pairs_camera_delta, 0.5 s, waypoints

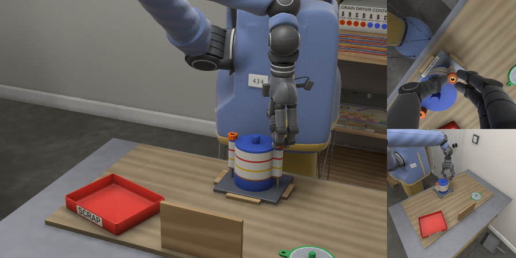R 224 24 1660, 1 92 40, 20 39 -90, 16, tips 0 -19 175, 15 19 177, -15 19 177. Base. Camera 874, -1 -91 -41

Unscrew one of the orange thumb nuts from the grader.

position x=+0 y=-1 z=-1 rotation rx=+0.2 ry=-3.6 rz=-1.2 grip=-16 thumb thumb_x=+0 thumb_y=+26 thumb_z=-13 index index_x=+0 index_y=-21 index_z=-8 middle middle_x=+0 middle_y=-20 middle_z=-8 | base forward=+0 left=+0 turn_left=+0.0
